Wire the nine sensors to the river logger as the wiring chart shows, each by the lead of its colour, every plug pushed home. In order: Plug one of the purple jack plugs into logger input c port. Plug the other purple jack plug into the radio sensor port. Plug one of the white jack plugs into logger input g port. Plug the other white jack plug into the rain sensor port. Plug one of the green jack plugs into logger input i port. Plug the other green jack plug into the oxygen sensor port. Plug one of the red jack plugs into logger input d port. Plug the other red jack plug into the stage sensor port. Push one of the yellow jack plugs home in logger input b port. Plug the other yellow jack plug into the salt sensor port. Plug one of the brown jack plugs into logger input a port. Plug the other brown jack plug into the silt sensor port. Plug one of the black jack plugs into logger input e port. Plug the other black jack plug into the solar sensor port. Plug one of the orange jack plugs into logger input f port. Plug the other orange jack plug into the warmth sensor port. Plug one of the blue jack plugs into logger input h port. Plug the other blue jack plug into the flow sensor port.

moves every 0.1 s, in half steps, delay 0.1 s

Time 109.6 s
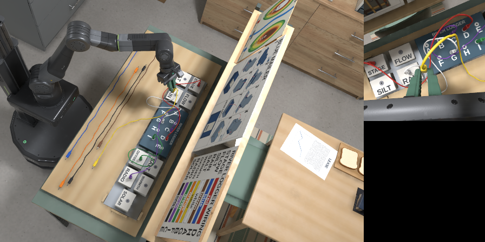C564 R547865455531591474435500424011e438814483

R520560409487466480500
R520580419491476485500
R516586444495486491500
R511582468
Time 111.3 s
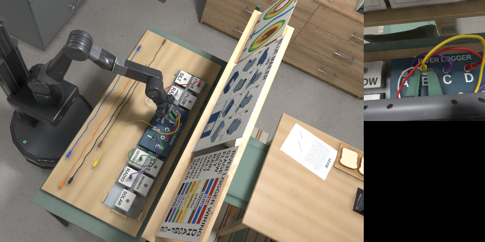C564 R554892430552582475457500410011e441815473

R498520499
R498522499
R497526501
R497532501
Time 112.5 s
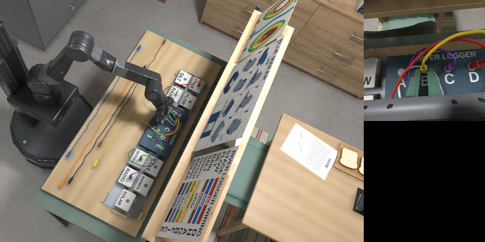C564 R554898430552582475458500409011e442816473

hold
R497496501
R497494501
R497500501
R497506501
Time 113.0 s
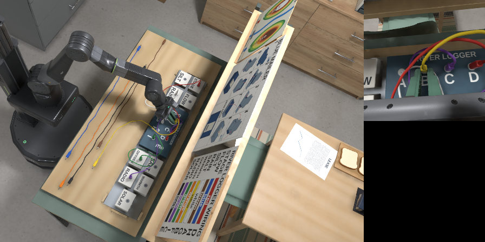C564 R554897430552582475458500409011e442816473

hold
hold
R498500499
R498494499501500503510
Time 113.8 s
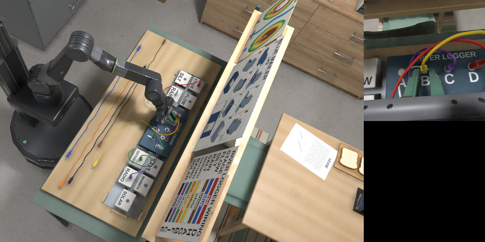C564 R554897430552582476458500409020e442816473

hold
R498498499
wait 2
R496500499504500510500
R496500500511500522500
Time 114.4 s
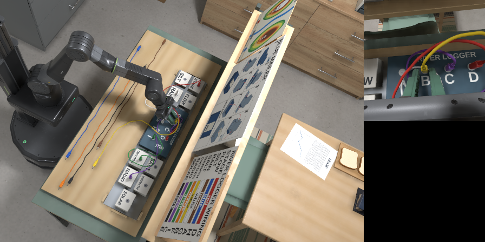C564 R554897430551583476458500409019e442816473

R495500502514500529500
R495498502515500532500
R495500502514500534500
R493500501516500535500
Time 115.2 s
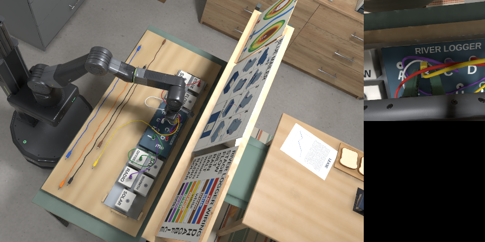C564 R552898431507600497458500409019e461832467

R508516497
R522508489
R524498488
R519488490
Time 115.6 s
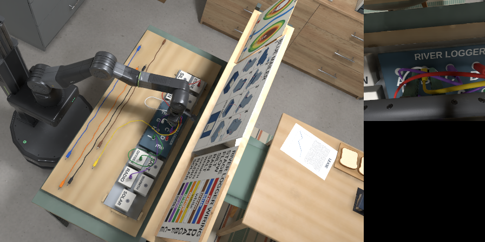C564 R555901429504600498458500409019e466838465

R513480494
R505476498
R500482500
hold
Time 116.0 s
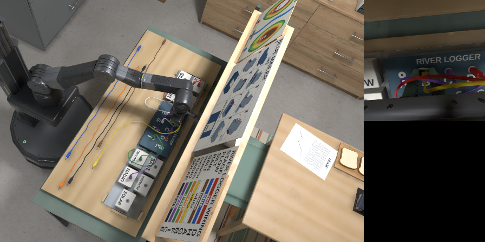C564 R557897428504600498458500409019e469842464

hold
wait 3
R498498499499500497500
R496498500496500494500
R495498502494500487500
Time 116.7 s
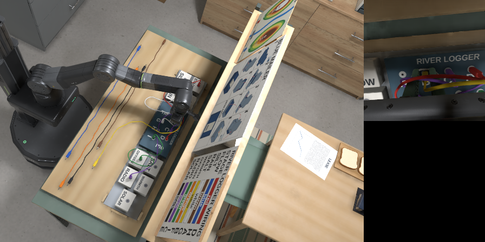C564 R558897428505600498458500409019e468841465

R494498504491500479500
R490498503489500474500
R490498503486500471500
R490498503486500471500
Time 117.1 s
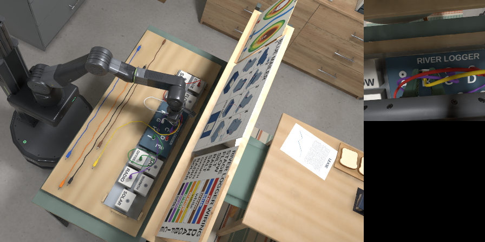C564 R557897429519598491458500409019e459830468

R490496504487500469500
R490496503487500469500
R490496503486500471500
R492498503489500478500
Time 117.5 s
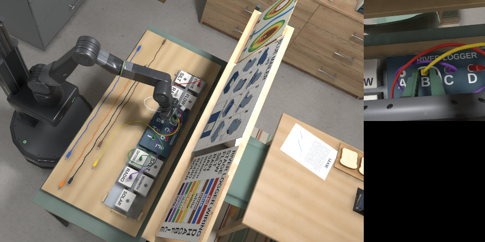C564 R555896430541589481458500409019e447820471

R494498504493500484500
hold
R497498501499500497500
R498498499
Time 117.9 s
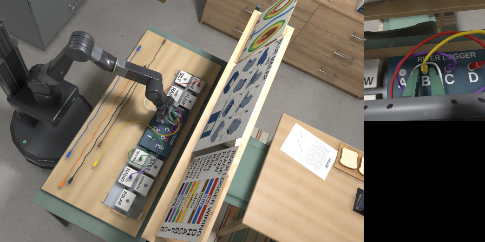C564 R554896430552582476458500409019e442816473

R498498499498500499481
hold
hold
hold
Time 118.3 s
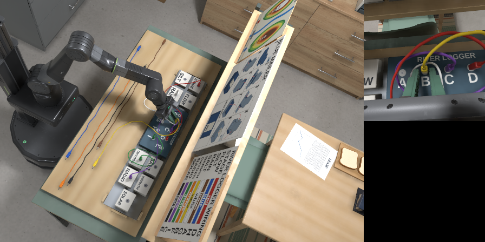C564 R554896430552582475458499409019e442816473

hold
hold
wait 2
R498508499
R498516499
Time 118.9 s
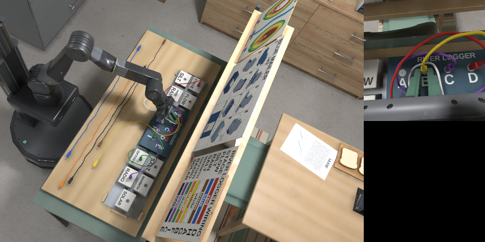C564 R554896430552582475458500409011e442816473

R498526499
R498530499
hold
R498522499
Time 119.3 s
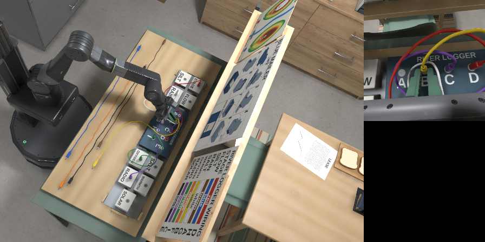C564 R554897430554580475458500409011e442816473

R498512499
R497504501
R497502501
hold
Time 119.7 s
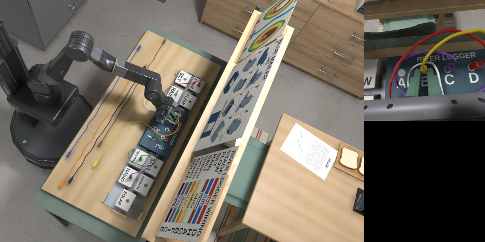C564 R554897430553581475458500409011e442816473

R497502501502500501500
hold
hold
R497502501502500501519
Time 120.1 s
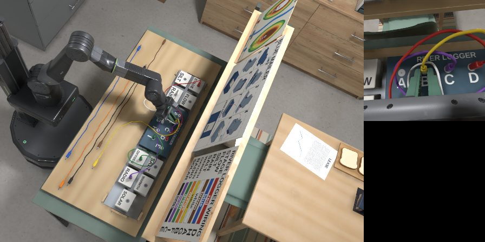C564 R554897430553581475458500409011e442816473

hold
hold
hold
hold
hold
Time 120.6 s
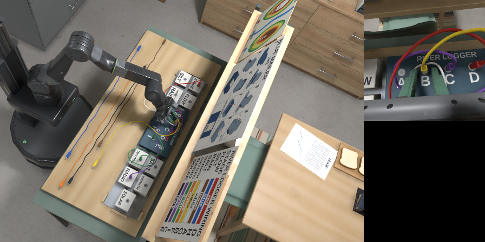C564 R554898430552582476458500409030e442816473

R496494500
R484476507
R468452511
R448424511501496503500
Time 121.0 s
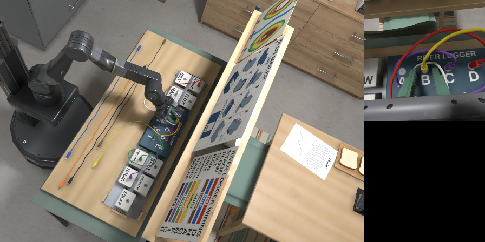C564 R553896431552582476458500409030e440815474

R431412506501488507500
R424420486504476517500
R423440467507466525500
R430460459508460529500
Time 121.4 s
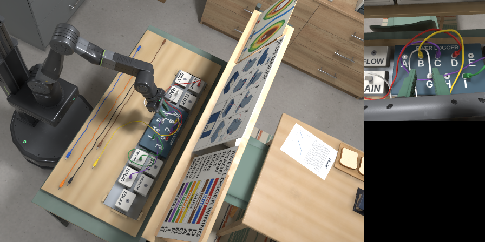C564 R539879431549585482467499406030e426808474

R432474460506458533500
R434486460504458534500
R435492459502460533500
R435496459499462534500
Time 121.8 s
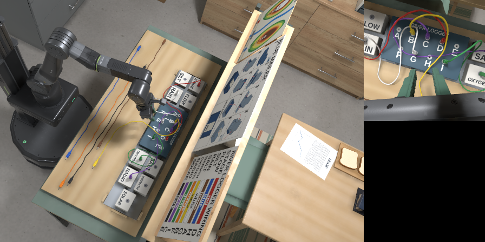C564 R524872423531595499497499400030e425808468

R437498459496462537500
R438500462492462536500
R438502460489462537500
R440504463486464535500
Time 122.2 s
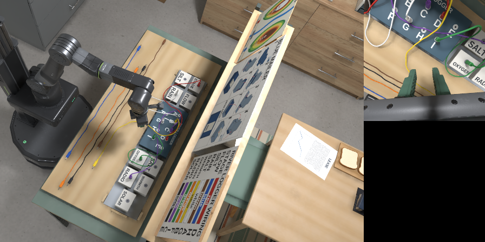C564 R510872414506600501527500404030e429811463

R442508462484464534500
R443510464481464536500
R445512465477466536500
R449514466476466533500
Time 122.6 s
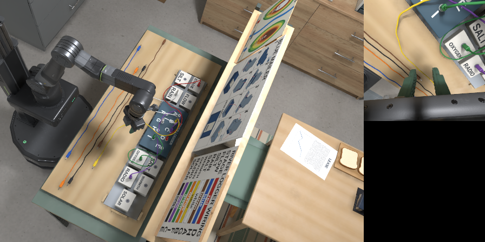C564 R497873405481597488552500415030e431812463

R451518467475468531500
R451522467471468529500
R453524468469466528500
R456526471468468526500
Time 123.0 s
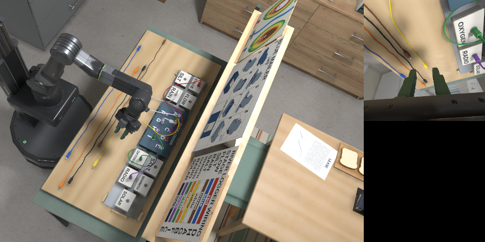C564 R486877398464586463572500430030e429811465

R454532471466470525500
R445546465466470521500
R440558461469472518500
R446556468480482511500
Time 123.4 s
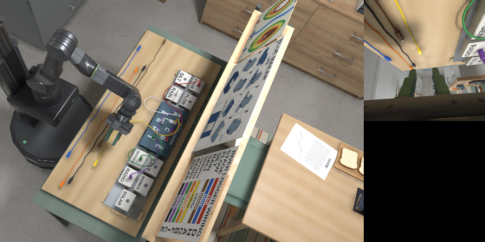C564 R476885391462566435586500450030e425808467

R460546477492492503500
R477526488
hold
hold
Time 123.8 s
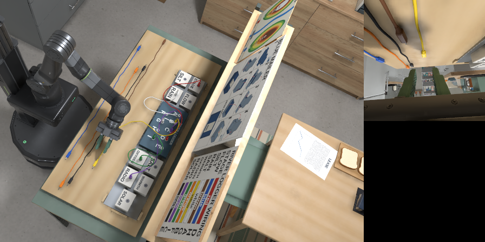C564 R467895385465558426591500457030e423808465

hold
R494510489500500500496
R488520476
R480534464
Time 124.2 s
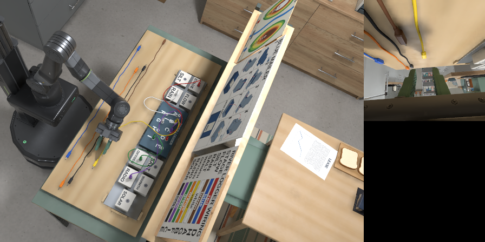C564 R466897384465558426590500457030e424808465

R478540459
R482536465
R487526478
R492518488
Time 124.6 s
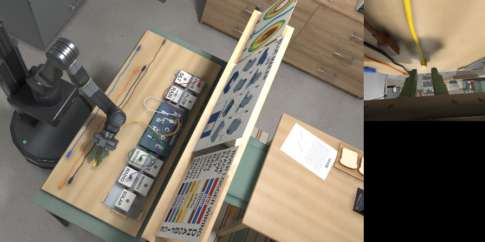C564 R462905375465558426590501457026e427811459

R494512493
R497504497
hold
hold
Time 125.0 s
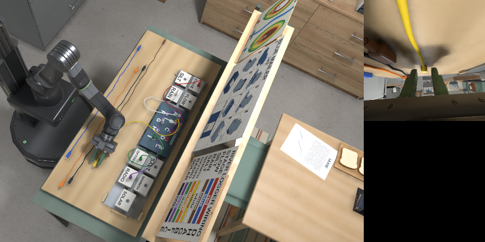C564 R461907374465558426590500457026e428812457

R497498501498500499474
hold
R499498502500500500500
hold
hold
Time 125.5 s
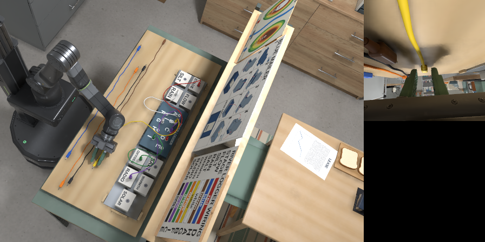C564 R461907374465557426590500457022e428812457

hold
hold
hold
R504474500
R511448500503504497500
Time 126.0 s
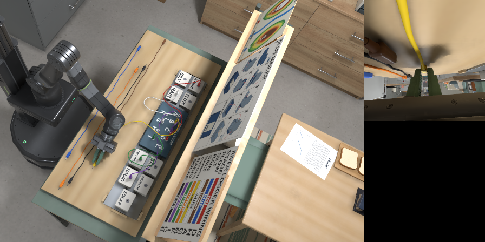C564 R462906374465557426590500457011e428812457

R517428500515514491500
R522422500525522486500
R523430501531528482500
R523446503532530479500
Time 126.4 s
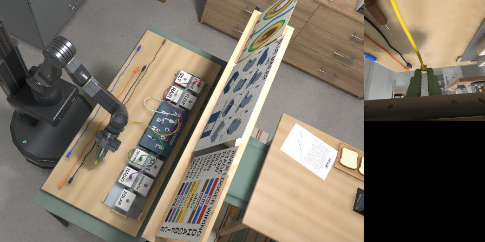C564 R466891374462570439585500447011e424810459

R525456503531530476500
R525458502529530475500
R527460502528530474500
R530462501526532472500
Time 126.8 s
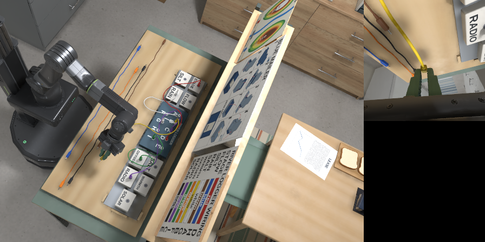C564 R472881374466588466570500429011e426811456

R533464503523532470500
R538466502521532470500
R542470502519532469500
R545472501517534468500
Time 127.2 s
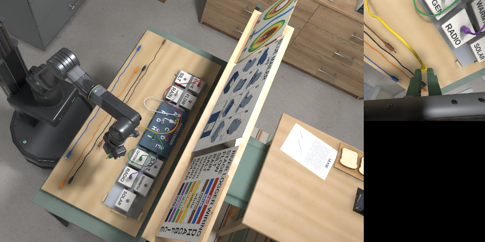C564 R480874374482598489550500413011e428814449

R549476502515534467500
R550480503512534466500
R555484503509536467500
R558486502507536466500
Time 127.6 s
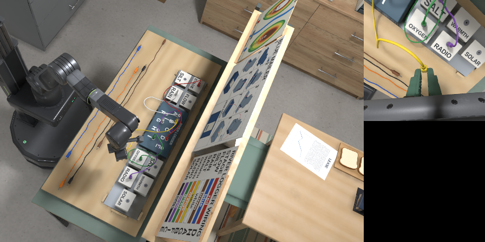C564 R492869374506600501525500403011e429816445

R559492502505536465500
R559494502503538467500
R562500501499538470500
R562504501496538468500
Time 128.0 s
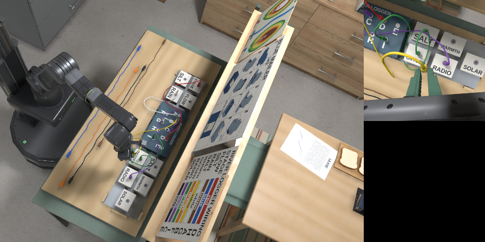C564 R505868374530595500497501400011e428816445

R562512501493538469500
R563524499492538471500
R570550498493536475500
R568570497491530479500
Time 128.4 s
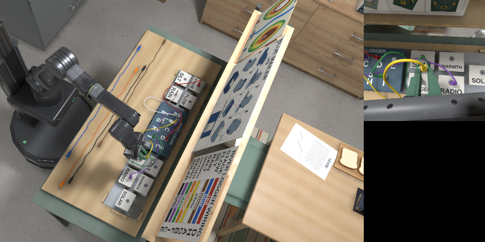C564 R520872373548586484468501405011e427814450

R551578497492518488500
R529572497
R512552498
R504534500
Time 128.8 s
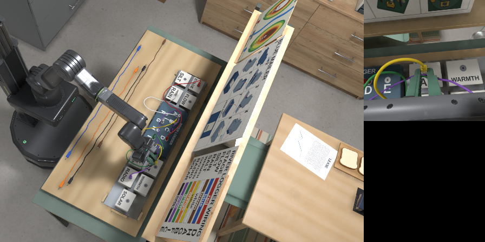C564 R530889372552582476457500410011e434817449

R501514503
R499504502500500500500
hold
hold
R499504502
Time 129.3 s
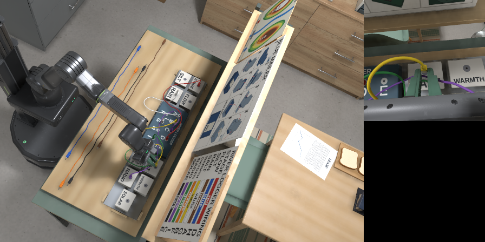C564 R530891372552582475458500409011e435818449

R499510502
R499516502
R497518501
R497520501
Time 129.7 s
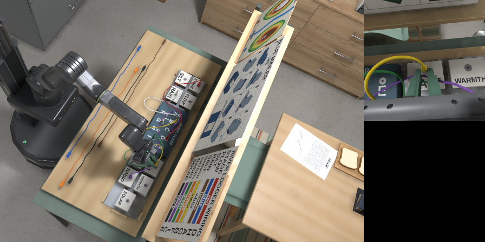C564 R530894372552582476458500409011e436819448

R497524501
R497530501
R497530501
hold
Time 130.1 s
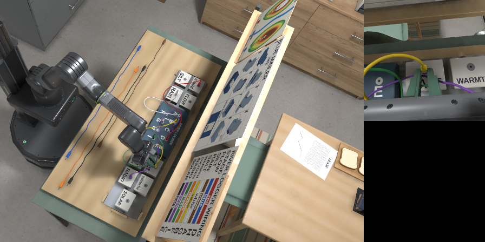C564 R530897372553581475458500409011e436819448

R499516502
R499506502
R499496502
R497494501
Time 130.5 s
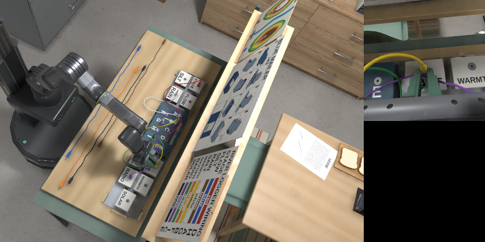C564 R530898372553581475458500409011e437819448

hold
hold
R497494501500500500519
hold
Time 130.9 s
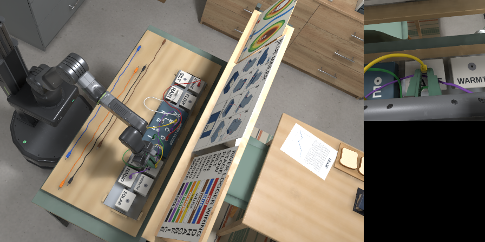C564 R531898372552582476458500409011e437819448

hold
hold
hold
hold
R491488505
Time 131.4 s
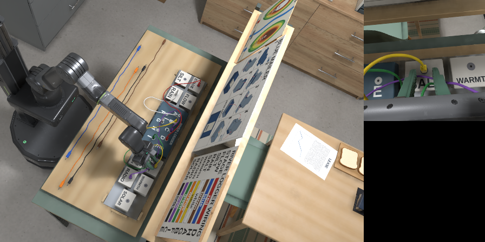C564 R530897372552582476458500409030e437819448

R478468511
R461440521501496503500
R445418530502490505500
R440416532506480513500
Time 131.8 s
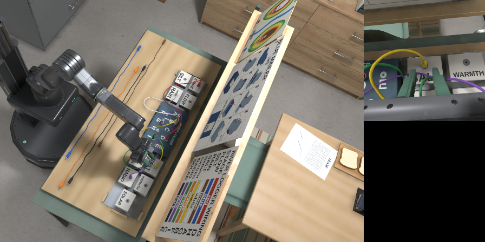C564 R526890374552582477459500409030e432816450

R447432530508468523500
R454454529508460529500
R456468530505458530500
R454476529504460532500
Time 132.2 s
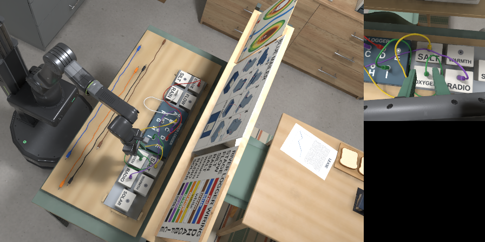C564 R514876381542590491480500402030e425812453

R453484531502460533500
R453492531500460532500
R453496531497462533500
R454500529495462535500
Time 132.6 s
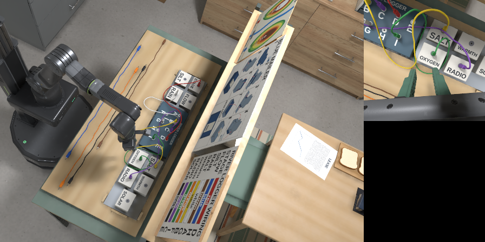C564 R504872387521598502510500401030e427812452

R454502529490462535500
R456504528488464536500
R458504528486464535500
R459508527484466534500
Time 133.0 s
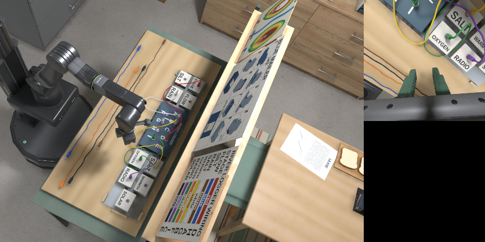C564 R494872393495600497538500407030e428812456

R460510525480466533500
R462516524478466532500
R465518523477468531500
R468520521474468528500
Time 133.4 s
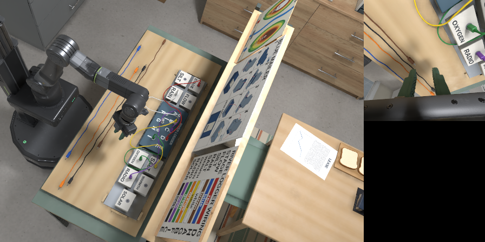C564 R486875399473594479561500421030e426810463

R468522520472468527500
R469524518471470525500
R471526518469470524500
R468534520468470521500
